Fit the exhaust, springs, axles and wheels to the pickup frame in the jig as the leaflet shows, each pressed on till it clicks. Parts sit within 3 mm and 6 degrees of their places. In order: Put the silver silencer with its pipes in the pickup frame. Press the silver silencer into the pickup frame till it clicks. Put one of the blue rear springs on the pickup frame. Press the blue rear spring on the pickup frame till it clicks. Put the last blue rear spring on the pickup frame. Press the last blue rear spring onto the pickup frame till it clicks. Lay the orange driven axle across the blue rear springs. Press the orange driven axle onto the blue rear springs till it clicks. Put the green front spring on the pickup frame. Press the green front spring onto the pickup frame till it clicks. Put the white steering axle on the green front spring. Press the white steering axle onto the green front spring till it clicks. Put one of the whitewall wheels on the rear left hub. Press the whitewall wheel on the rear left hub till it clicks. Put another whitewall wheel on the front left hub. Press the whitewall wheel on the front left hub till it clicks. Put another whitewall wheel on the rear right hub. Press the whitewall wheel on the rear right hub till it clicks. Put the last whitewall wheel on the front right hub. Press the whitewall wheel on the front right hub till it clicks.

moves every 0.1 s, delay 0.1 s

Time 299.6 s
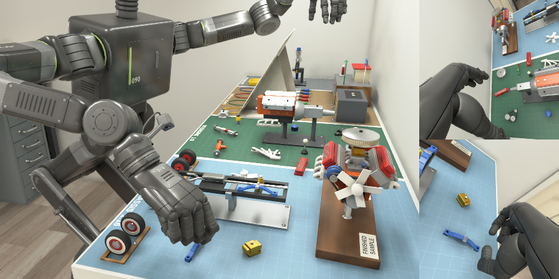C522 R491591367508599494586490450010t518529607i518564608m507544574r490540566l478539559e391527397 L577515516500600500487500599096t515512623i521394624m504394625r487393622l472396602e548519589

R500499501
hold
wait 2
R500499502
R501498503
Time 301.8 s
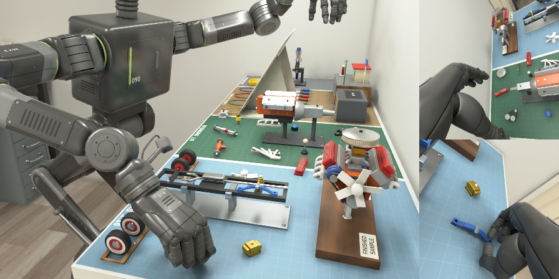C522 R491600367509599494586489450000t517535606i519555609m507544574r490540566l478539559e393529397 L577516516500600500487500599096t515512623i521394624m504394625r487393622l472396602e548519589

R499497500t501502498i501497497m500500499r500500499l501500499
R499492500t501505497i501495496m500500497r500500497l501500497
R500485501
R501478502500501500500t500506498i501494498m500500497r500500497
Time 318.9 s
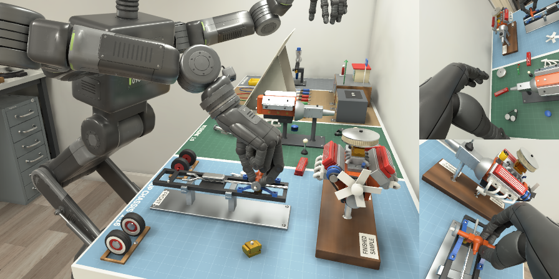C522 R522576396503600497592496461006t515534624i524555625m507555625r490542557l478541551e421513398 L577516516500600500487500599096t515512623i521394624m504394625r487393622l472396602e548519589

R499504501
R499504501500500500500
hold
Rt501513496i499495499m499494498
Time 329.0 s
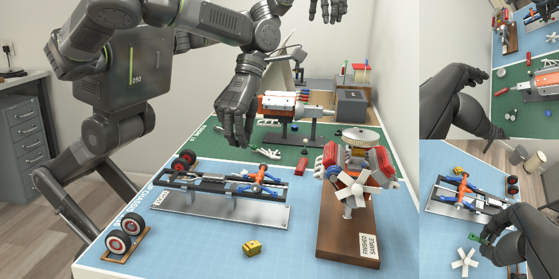C522 R516571428508599507435510425006t515537624i524557625m507558625r490543556l478542551e459498420 L577516516500600500487500599096t515512623i521394624m504394625r487393622l472396602e548519589

R459493482500541501500
R458493482500540501500
R455495481500539500500
R453498480501539500500
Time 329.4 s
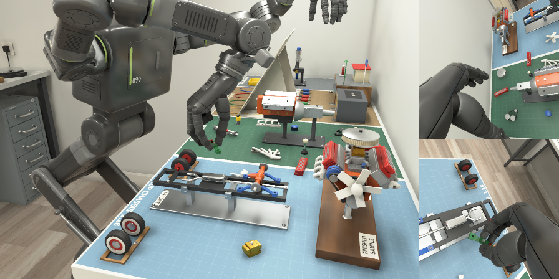C522 R497569419511599501403511480006t515537624i524557625m507558625r490543556l478542551e444498411 L577516516500600500487500599096t515512623i521394624m504394625r487393622l472396602e548519589

R454505481501536500500
R460512483500530501500
R475518489500522501500
R490519496500514500500
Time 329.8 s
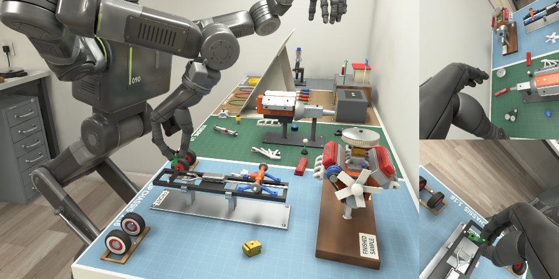C522 R481573412510599497403510523006t515537624i524557625m507558625r490543556l478542551e429502403 L577515516500600500487500599096t515512623i521394624m504394625r487393622l472396602e548519589

R498513499500507500500
hold
R499499501
hold
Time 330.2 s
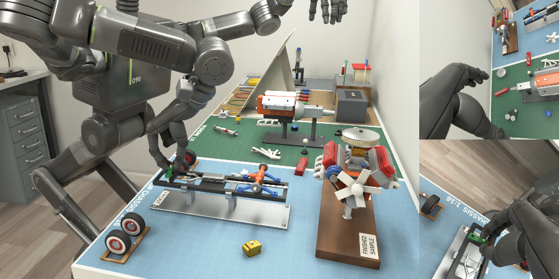C522 R481577411510599497405510529006t515537624i524557625m507558625r490543556l478542551e429503402 L577516516500600500487500599096t515512623i521394624m504394625r487393622l472396602e548519589

R499499501500500501500
R501500500501500504500
R502501500503499508500
R501501500
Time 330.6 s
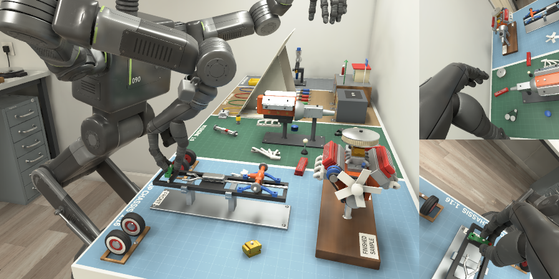C522 R481577411504600498404504529006t515537624i524557625m507558625r490543556l478542551e433504403 L577516516500600500487500599096t515512623i521394624m504394625r487393622l472396602e548519589

R500502501501500503500
R498502501
R498503501
R499503500
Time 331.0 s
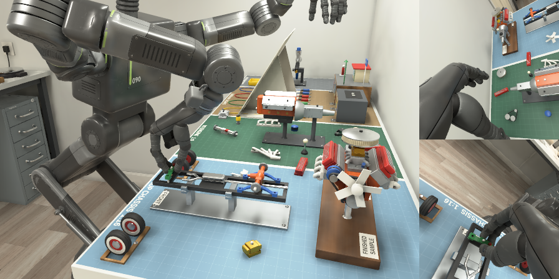C522 R481578412501600499404501529006t515537624i524557625m507558625r490543556l478542551e434505403 L577516516500600500487500599096t515512623i521394624m504394625r487393622l472396602e548519589

R500503500
R499502500
R499502501
hold
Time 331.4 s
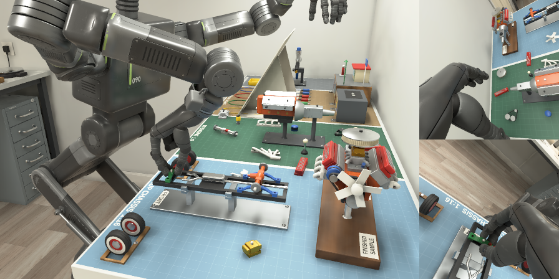C522 R481580412501600499404502529006t515537624i524557625m507557625r490543556l478542551e434505403 L577516516500600500487500599096t515512623i521394624m504394625r487393622l472396602e548519589

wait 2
Rt501505498i499497499m500497499
Rt500499500i500499500m500499500
Ri500501500m500501500
Rt500499500i500502500m500502500
R499500500t500498500i500503500m500503500
Rt500497500i500503500m500503500
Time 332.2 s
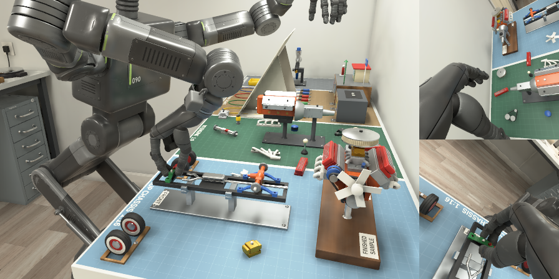C522 R481580412501600499404502529010t515534624i524559625m507559625r490543556l478542551e434506403 L577516516500600500487500599096t515512623i521394624m504394625r487393622l472396602e548519589

Ri500503500
Rr500499502l500500502
Rm500501500r500498506l501498505
Rr500499504l501497505
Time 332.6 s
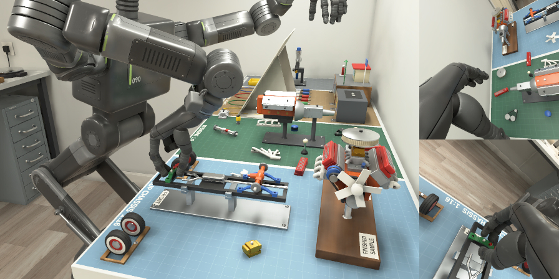C522 R481580412501600499404502529015t515532624i524562625m507561625r490542557l478542552e434506403 L577516516500600500487500599096t515512623i521394624m504394625r487393622l472396602e548519589

R499497501t500498500i500502500m500502500r500497504l501498505
R499493501r500498504l500500503
R500488501l500500502
R502485501l500500502
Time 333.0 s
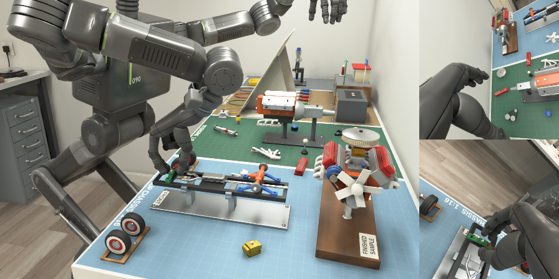C522 R481578412501600499404501529019t515530624i524564625m507563625r490539564l478540558e434505403 L577516516500600500487500599096t515512623i521394624m504394625r487393622l472396602e548519589

R506488501499499497500r500501502
R511492502498499493500
R511498502498499493500
R506504502499500496500
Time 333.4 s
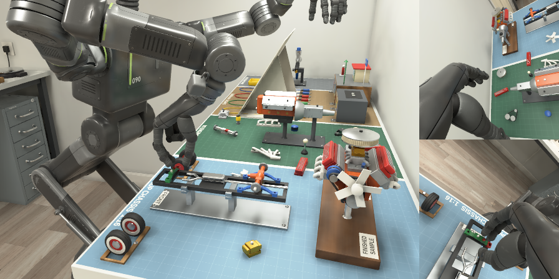C522 R485575412508600497404509528019t515530624i524564625m507563625r490540566l478540559e434503404 L577516516500600500487500599096t515512623i521394624m504394625r487393622l472396602e548519589

R501509501
R499512500
R499513500
R499515500
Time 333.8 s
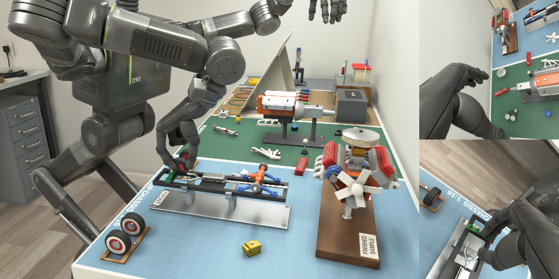C522 R485577412509600497404509528017t515530624i523561624m507563625r490540566l478540559e434504403 L577515516500600500487500599096t515512623i521394624m504394625r487393622l472396602e548519589

R500516500
Ri500505502m499503501
R502509500i501507503m499504502e501501500
R502500500i501508504m500505503e499497501
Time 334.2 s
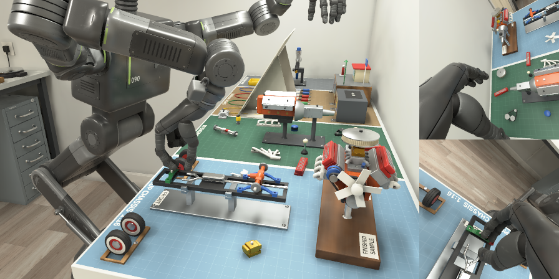C522 R484578412508600497404509528015t515530624i523559623m506561623r490540566l478540559e435505403 L576516517500600500487500599096t515512623i521394624m504394625r487393622l472396602e548519589

R502489500i501509504m500505503e497493502
R500479500i500508503m500501500
R498476501i500503501m500499499
Ri500497499
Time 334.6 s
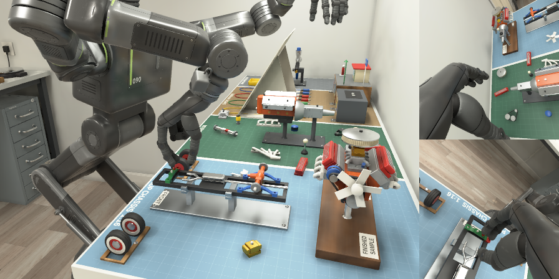C522 R486571412509600497404509528022t515530624i524569627m506565626r490540566l478540559e433501404 L577516516500600500487500599096t515512623i521394624m504394625r487393622l472396602e548519589

R498496501
Ri500496498
hold
hold
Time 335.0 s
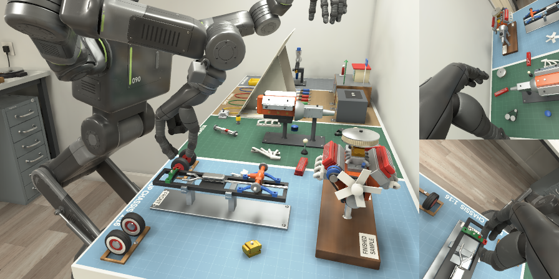C522 R485570412509600497404510528019t515530624i524564625m506564625r490540566l478540559e433501404 L577516516500600500487500599096t515512623i521394624m504394625r487393622l472396602e548519589

hold
R499499501
hold
hold
R502497497500492500500
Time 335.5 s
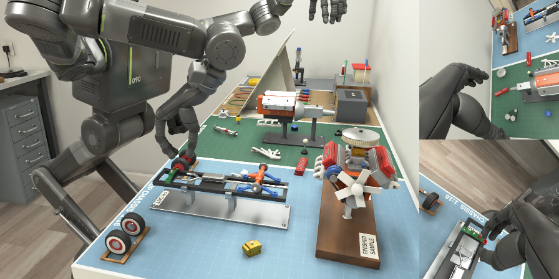C522 R485570412509600497404510528019t515530624i524564625m506564625r490540566l478540559e433501404 L577516516500600500487500599096t515512623i521394624m504394625r487393622l472396602e548519589

R504495494500483500500
R505493491500474501500
R506493490500468502500
R506494491499464502500e507494505
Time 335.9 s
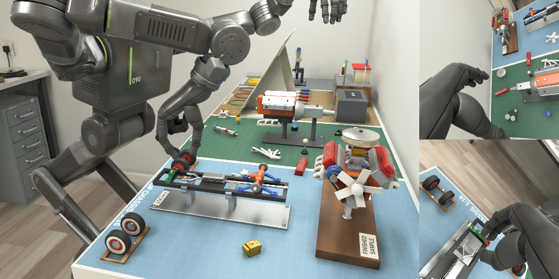C522 R488568409508600501401508494019t515530624i524564625m506564625r490540566l478540559e435500406 L577516516500600500487500599096t515512623i521394624m504394625r487393622l472396602e548519589

R505494492499464502500e502493504
R504494492499464502500e499493503
R505495492499464502500
R505495492499464501500
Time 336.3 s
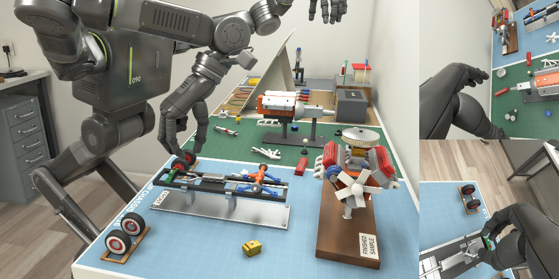C522 R490566406504600503416505445019t515530624i524564625m506564625r490540566l478540559e435498407 L577515516500600500487500599096t515512623i521394624m504394625r487393622l472396602e547519589

R505495493499464501500
R505496492498464501500
R505496492498464501500
R505496491498464501500e480499496
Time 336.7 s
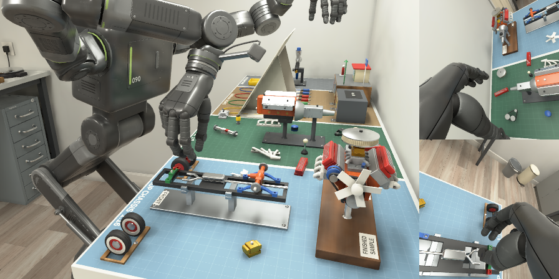C522 R493565402501600502454503411019t515530624i524564625m506564625r490540566l478540559e429498405 L577516516500600500487500599096t515512623i521394624m504394625r487393622l472396602e547519589

R505497491498465500500e479500496
R505499492498468500500
R505501493499472500500e480513491
R503504495499478500500e483518490
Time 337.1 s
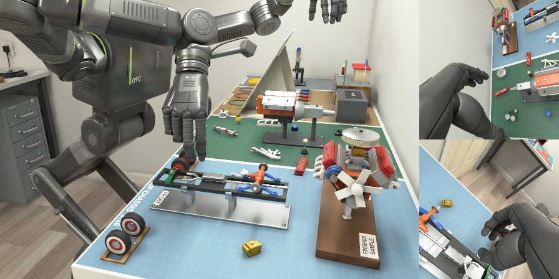C522 R495565399500600500499500400019t515530624i524564625m506564625r490540566l478540559e421499403 L577515516500600500487500599096t515512623i521394624m504394625r487393622l472396602e547519589

R501505496499485500500e488514493
R500503499499492500500e494506497
hold
hold
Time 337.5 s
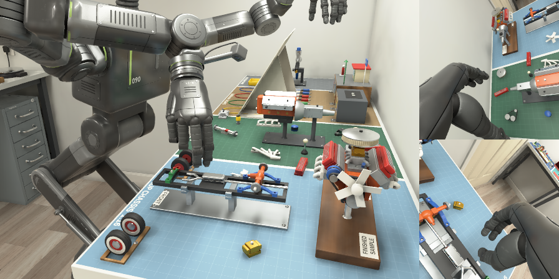C522 R496566398500600499514499401019t515530624i524564625m506564625r490540566l478540559e417503401 L577516516500600500487500599096t515512623i521394624m504394625r487393622l472396602e548519589

hold
hold
B498495502
B495487505
R498499499 B492477509
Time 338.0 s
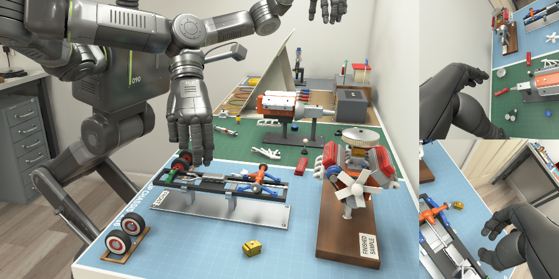C522 R496566398500600499514499401019t515530624i524564625m506564625r490540566l478540559e416503399 L577516516500600500487500599096t515512623i521394624m504394625r487393622l472396602e545519588

R496499498501500499500 B488467513
B485458516
R498500499 B483450519
B481444522
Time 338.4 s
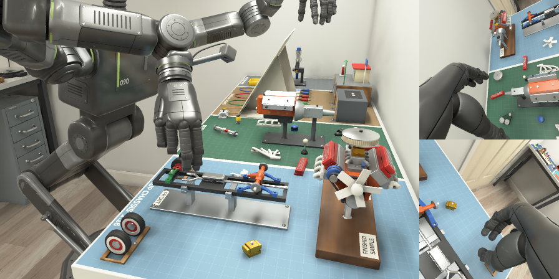C522 R489566390500600500518500402019t515530624i524564625m506564625r490540566l478540559e408503387 L565516512500600500483500598096t515512623i521394624m504394625r487393622l472396602e529519582

B479440524
B478436525
B478434526
B477434526
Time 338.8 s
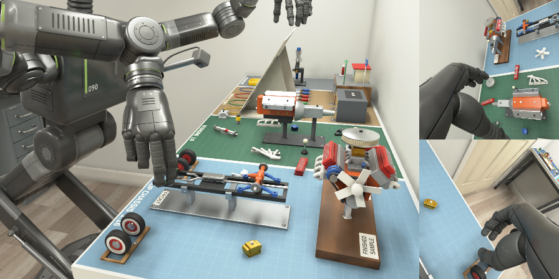C522 R478566377500600500524500403019t515530624i524564625m506564625r490540566l478540559e398503368 L545515504500600500476500597096t515512623i521394624m504394625r487393622l472396602e505519571

B477433526
B478435525
B479439523
B480444522
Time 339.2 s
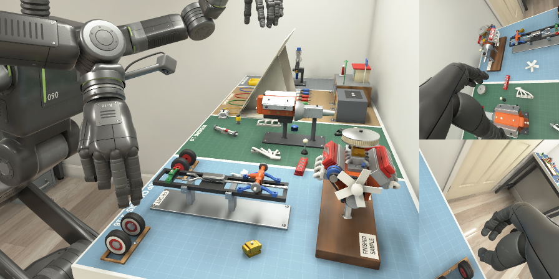C522 R469566364500600500531500405019t515530624i524564625m506564625r490540566l478540559e391503353 L527515495500600500470500595096t515512623i521394624m504394625r487393622l472396602e486519562

B483451519
B486458517
B488466513
B491475510
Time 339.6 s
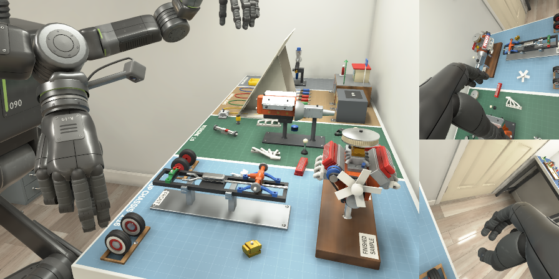C522 R461566351500600500537500407019t515530624i524564625m506564625r490540566l478540559e384503334 L511515485500600500464500593096t515512623i521394624m504394625r487393622l472396602e464519548

B495486505
hold
hold
hold
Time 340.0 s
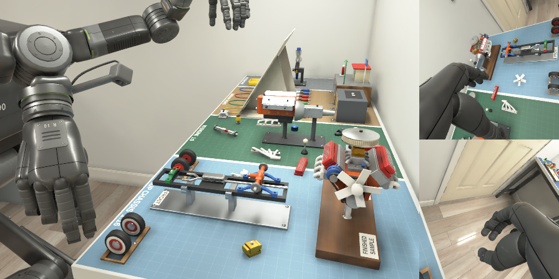C522 R459566348500600500538500407019t515530624i524564625m506564625r490540566l478540559e383503331 L508515483500600500462500593096t515512623i521394624m504394625r487393622l472396602e461519546

hold
hold
hold
hold
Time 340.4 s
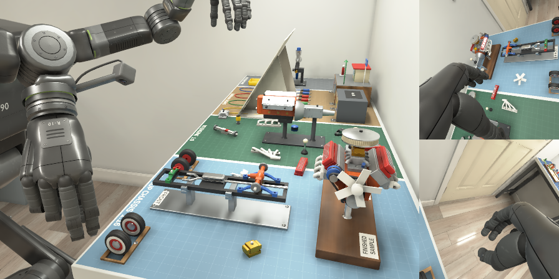C522 R459566348500600500538500407019t515530624i524564625m506564625r490540566l478540559e382503331 L508516483500600500462500593096t515512623i521394624m504394625r487393622l472396602e461519546

hold
hold
Lm500503500
Li498500500m500520498r500513502l500503502
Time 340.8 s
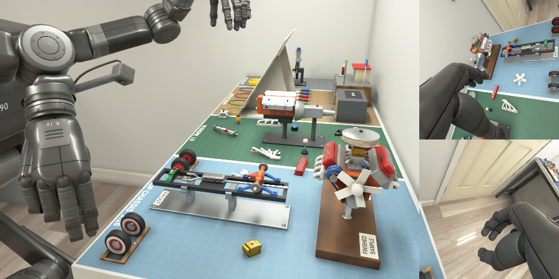C522 R459566348500600500538500407019t515530624i524564625m506564625r490540566l478540559e382503331 L508516483500600500462500593096t515512623i521394624m504394625r487393622l472396602e461519546

Li496500500m500547483r500546492l502524507
Li495500500m502556459r502561468l506556494
Lm502540454r503550450l507561465
Li498500500m502516467r502522454l505538452
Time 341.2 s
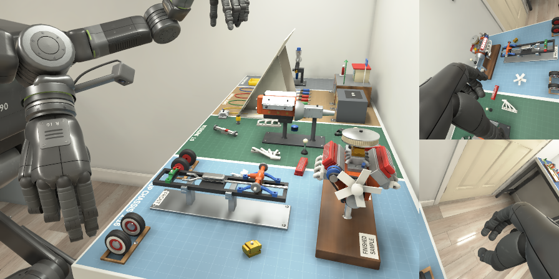C522 R459566348500600500538500407019t515530624i524564625m506564625r490540566l478540559e382503331 L508516483500600500462500593075t515512623i517395624m505449598r488449603l475438606e461519546

Lr501505475
Lm500500496r500500491l500499486
Lt500499500i500501500r500500497l500499496
L499507503500502500500t500494501i500507501m500500499
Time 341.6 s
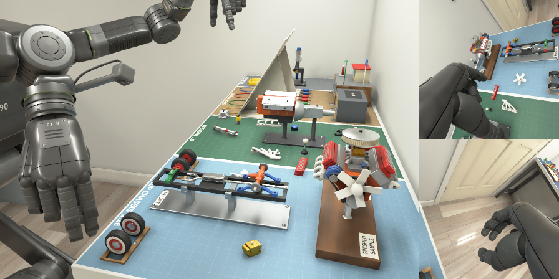C522 R459566348500600500538500407019t515530624i524564625m506564625r490540566l478540559e382503331 L508516483500600500462500593072t515512623i516395624m506456575r490460567l479461561e461519546

L500519507500506500500t500488501i500511501
L501535513500512500500t500486501i500514498
L501545517500517500500t500487496i500514492
L501552519500522500500t500488489i500514484
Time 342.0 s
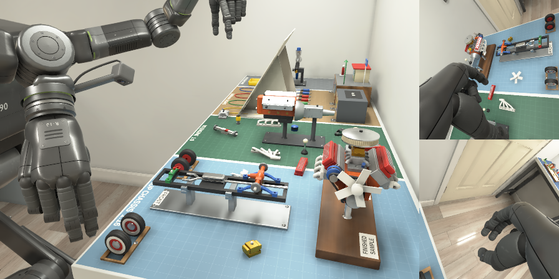C522 R459566348500600500538500407019t515530624i524564625m506564625r490540566l478540559e382503331 L508526487500600500474500596051t515499624i516410624m506456574r490460566l478461560e460527551

L501553519500526500500t500488483i500511485
L502553519500528500500t501491486i501510491e497523505
L502552518500529500500t501489492i501510497e498520501
L501553519500530500500t500494498i500500499e500519497
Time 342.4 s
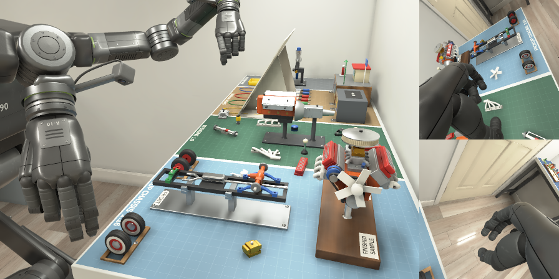C522 R459566348500600500538500407019t515530624i524564625m506564625r490540566l478540559e382503331 L509548494500600500510500599029t516484608i516425608m506456574r490460566l478461560e458538554

L501552518500529500500t500490497i501508497m500500498r500499498l501500498e502518493
L502553518500528500500t500499499i500503500m500501500r500499500l501500499e503517491
L502552518500526500500t500499500m500500501
L501549517500523500500t501501501m500500501r500500501
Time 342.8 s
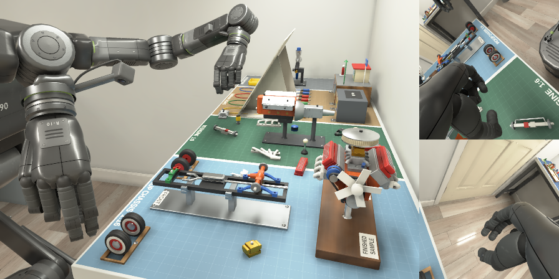C522 R459566348500600500538500407019t515530624i524564625m506564625r490540566l478540559e382503331 L510568501500600499545501589017t516476606i517431606m506456573r490460565l479461559e459543552

L501543515500519499500t501496500i501504499
L501533512500513499500t501487495i502513494m500500497r500500497l500500498
L500525509501508499500t500499500i500499500m501500500r500501500l500500501
L500514505501504500500m500500501r500500501l500500501
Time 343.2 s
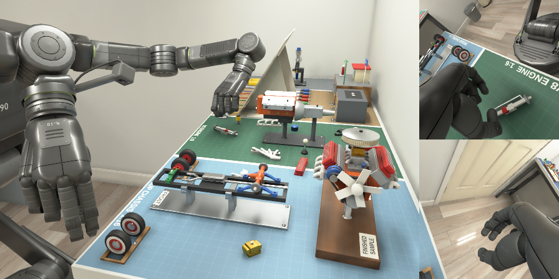C522 R459566348500600500538500407019t515530624i524564625m506564625r490540566l478540559e382503331 L511586508500600499567501574011t517473606i518436606m506457574r490460566l479461559e460549549

hold
L499499501
hold
hold
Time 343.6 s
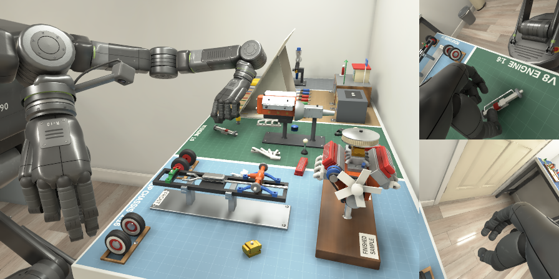C522 R459566348500600500538500407019t515530624i524564625m506564625r490540566l478540559e382503331 L511590509499600500570500571016t517475606i517431607m506457575r490460566l479461560e460550548

L498504499
L496512498500499499500
L496516498
L497515500
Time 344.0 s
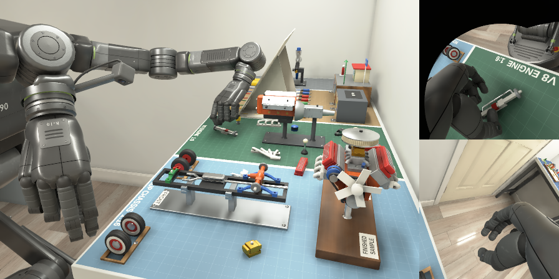C522 R459566348500600500538500407019t515530624i524564625m506564625r490540566l478540559e382503331 L510594509500600500570500572016t517475606i517431607m506457575r490460566l479461560e459553549

L499511500
L499508500
L499504499
L499502500
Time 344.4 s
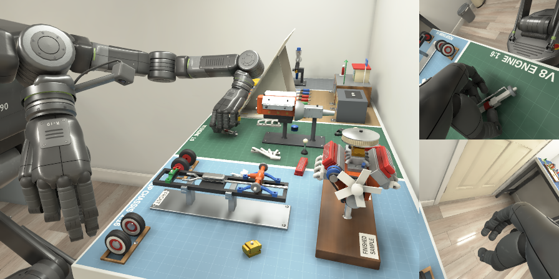C522 R459566348500600500538500407019t515530624i524564625m506564625r490540566l478540559e382503331 L510599509500600500569500572016t517475606i517431607m506457575r490460566l479461560e458554549

hold
hold
Lt500499500i500501500
Lt500495500i500505500
hold
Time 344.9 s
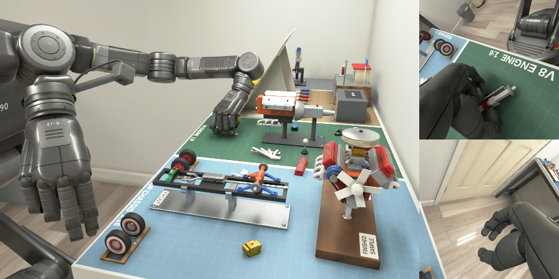C522 R459566348500600500538500407019t515530624i524564625m506564625r490540566l478540559e382503331 L510599508500600500569500572016t517475606i517431607m506457575r490460566l479461560e458554549

Li500505500
Li500505500
Lt500499500i500505500
Lt500498500i500505500
